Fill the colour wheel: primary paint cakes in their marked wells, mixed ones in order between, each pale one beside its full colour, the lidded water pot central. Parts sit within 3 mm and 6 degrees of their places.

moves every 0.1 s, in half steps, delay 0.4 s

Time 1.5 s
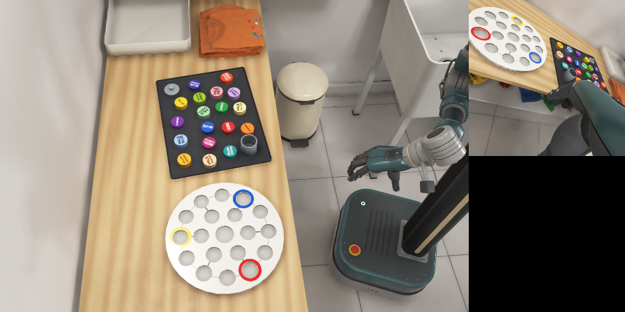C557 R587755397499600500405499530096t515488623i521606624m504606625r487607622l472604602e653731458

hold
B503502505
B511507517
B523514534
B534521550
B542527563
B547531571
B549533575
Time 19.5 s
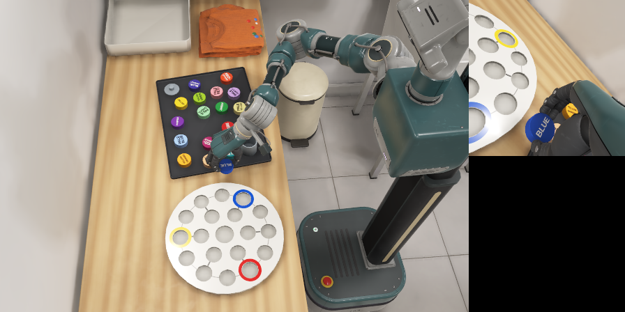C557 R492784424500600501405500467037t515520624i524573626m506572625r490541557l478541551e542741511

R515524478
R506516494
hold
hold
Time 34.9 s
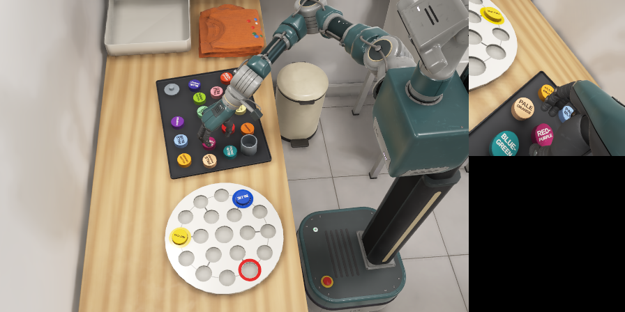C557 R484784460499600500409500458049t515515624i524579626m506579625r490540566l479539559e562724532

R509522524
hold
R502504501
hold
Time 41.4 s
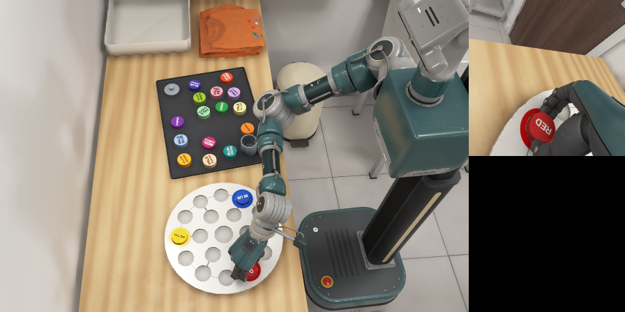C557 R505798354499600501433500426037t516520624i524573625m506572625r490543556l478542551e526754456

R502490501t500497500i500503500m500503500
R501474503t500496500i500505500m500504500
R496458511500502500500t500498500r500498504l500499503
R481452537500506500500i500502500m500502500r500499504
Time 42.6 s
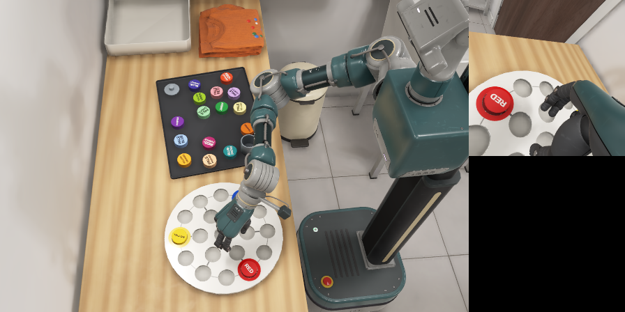C557 R493785377500600500425500434049t515515624i524579625m506578625r490540565l478540557e524747475

R443496603500518500500
R443500603502518501500l500499501
R443500603502516501500e523474557
R443504603500516500500l500500501
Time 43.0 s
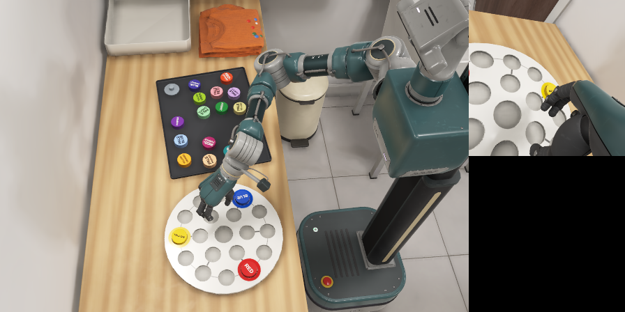C557 R481783398500600500418500443049t515515624i524579625m506578625r490540566l479540559e528743491

R443506603500516500500
R444512602500516500500
R445516600502516501500
R452522588502514501500
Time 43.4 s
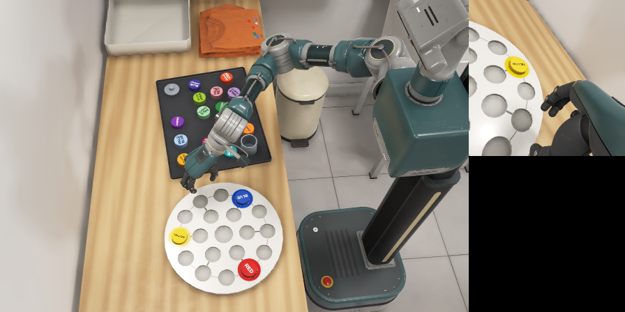C557 R469783419500600500412500453049t515515624i524579625m506578625r490540566l479539560e533738503

R463526569500512500500
R479526541
R491522520500504500500
R497512505
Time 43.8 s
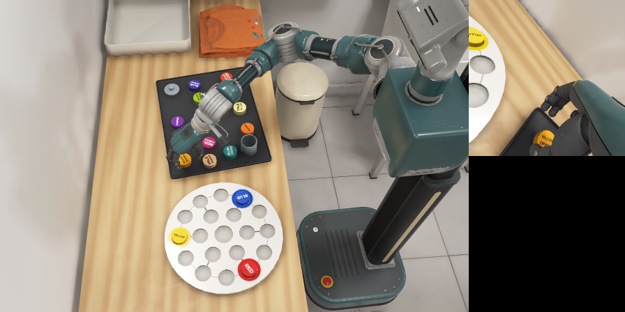C557 R458787439500600501407500463049t515515624i524579625m506578625r490540566l479539560e538736510

hold
hold
hold
R506516497
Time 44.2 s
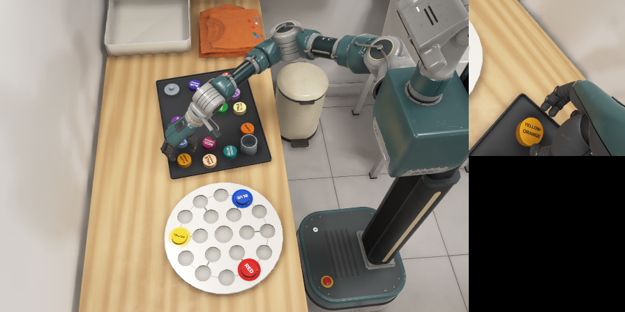C557 R455791445501600500406501466049t515515624i524579625m506578625r490540566l479539560e539737510

R507532495e502508497
R506538497e501512494
R501526498e500508496
R501514498e501504498
R502504497
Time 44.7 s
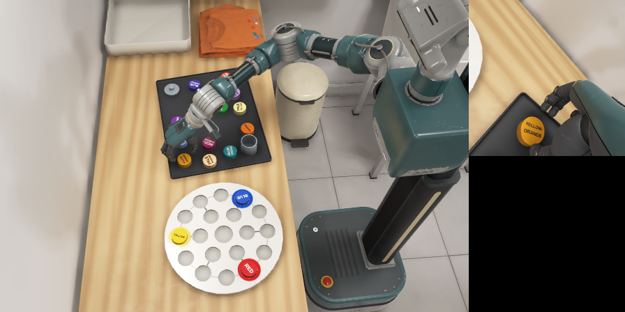C557 R456794445501600500406501466049t515515624i524579625m506578625r490540566l479539560e539738510

hold
hold
hold
R503500499t500505500i500495500m500495500
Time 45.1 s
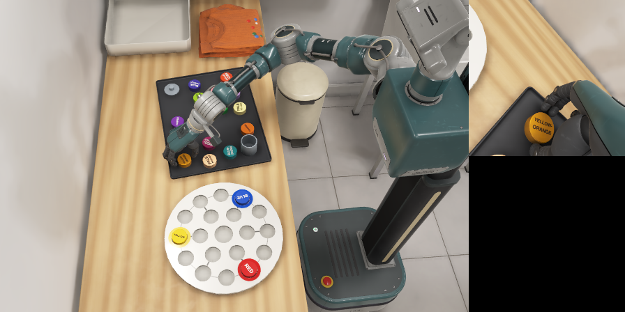C557 R455798445500600500406500466049t515515624i524579625m506578625r490540566l479539560e539739509

hold
R503502499502502501500i500495500m500495500
R501502498t500504500i500495500m500495500
Rt500499500i500498500m500498500
Rt501504499m500498499l500500499
R503484499500498500500t501511498i499497499m500497498r500500497l501500497
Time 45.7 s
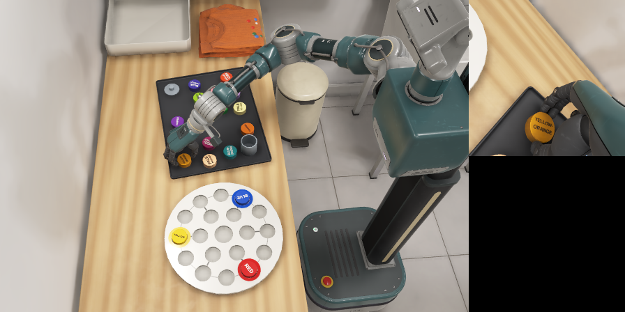C557 R455798445500600501406500467040t515519624i524575625m506574625r490540566l479539560e539739509

R503464495t501515497i499494498m500495498
R503448474499496502500t501514498i499494499r500500497l501500497
R506446446500494500500i499493499m500493499r500500497l501500497
R507454416500490500500
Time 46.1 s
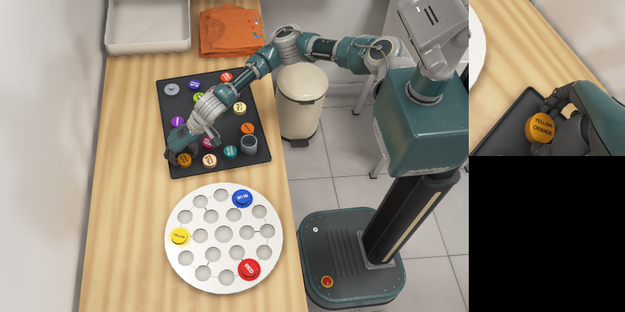C557 R456798445500600501406501467039t515519624i524573625m506573625r490540565l479539559e539739509

R508462398500490500500i499492499r500500497l500500498
R508474389500488500500i499493499r500501497l500500498
R509480388500488500500e457502434
R510486386500488500500r500501498l500501498
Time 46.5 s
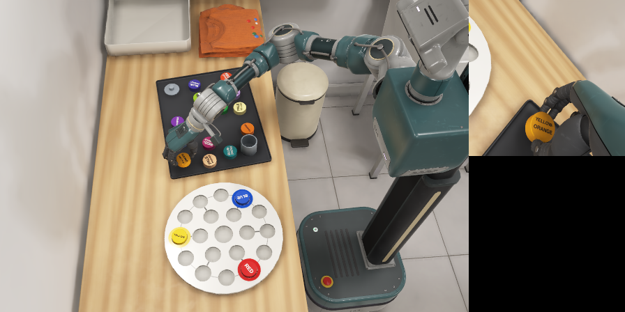C557 R456788436500600501407500463037t515520624i524573625m506572625r490540561l479539555e535738506

R510488386500488500500
R510492386500486500500
R510494386500486500500r499501499l500501499
R510498386500488500500
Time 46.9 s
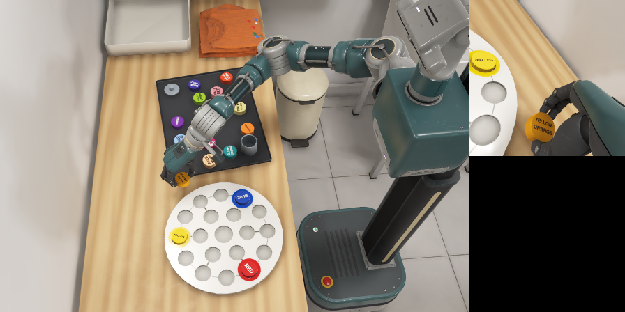C557 R457784413500600501411500455037t515520624i524573625m506572625r490541558l479540553e527739493

R510502386500488500500e476498410
R510508386499488502500r500501499l500501499e481496408
R508514389499488502500
R508522406499490502500
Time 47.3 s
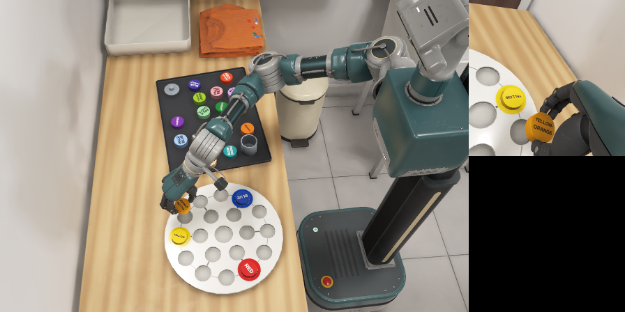C557 R459783391501600501415501447037t515520624i524573625m506572625r490542557l478541551e521740476

R508528426500492500500
R505526455500494500500
R504522477
R502512492
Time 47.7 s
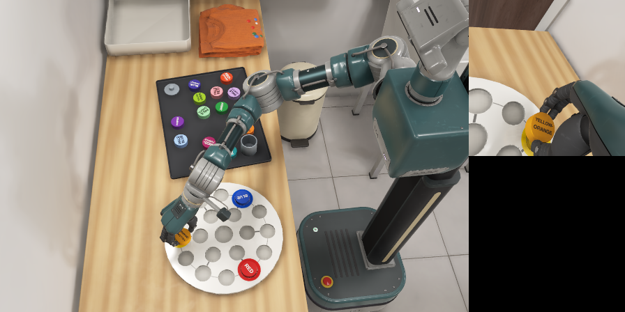C557 R460786369500600501420501440037t515520624i524573625m506572625r490542556l478542551e518740458

hold
R503498499499500502500
hold
R502500501
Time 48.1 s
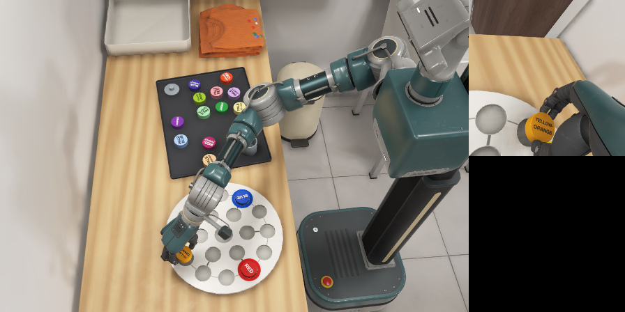C557 R461791363501600501421501438037t515520624i524573625m506572625r490542556l478542551e519741452

R500506500
R502520501
R502528501
R502526501
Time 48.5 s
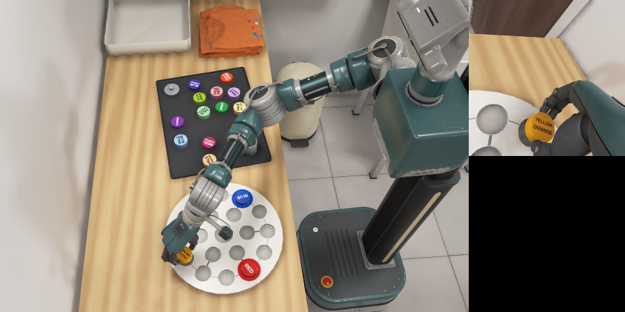C557 R461791363500600501421500438037t515520624i524573625m506572625r490542556l478542551e519741452

R503520499
R504518498
R503514499t500514497r500501500
hold
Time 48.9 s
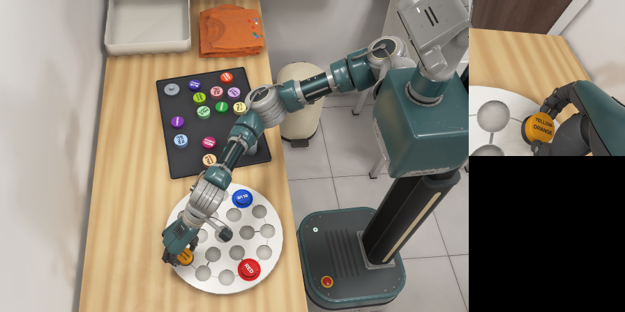C557 R461795363500600501421501438037t515520624i524573625m506572625r490542556l478542551e520743452

hold
hold
R502504501
hold
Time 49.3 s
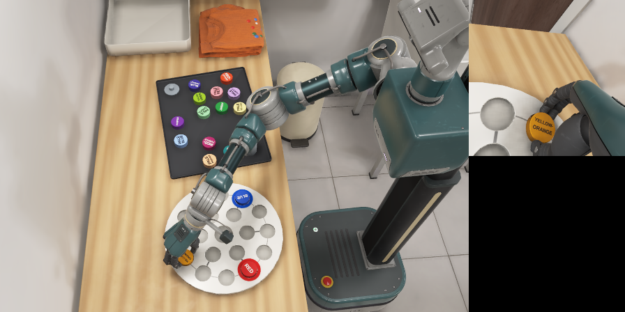C557 R461797363500600501421500438037t515520624i524572625m506572625r490543556l478542551e521744451

hold
Rt499510498i500495499m500496498
Rt500503500i500498500m500498500
Rt500499500i500501500m500501500
Rt500499500m500501500
R503500499t500498500i500502500m500502500
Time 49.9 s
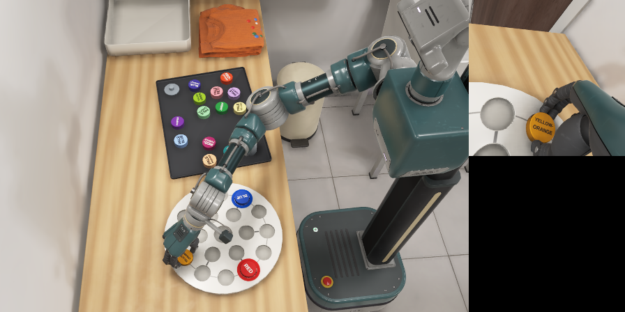C557 R461797363500600500421500438037t515520624i524572625m506572625r490543556l478542551e521744451

R502492501t500498500i500503500m500503500
R502474504t500496500i500505500m500505500
R500458512500502500500m500505500r500499501l500499501
R499452538500506500500t500499500m500503500r500500503e489480540
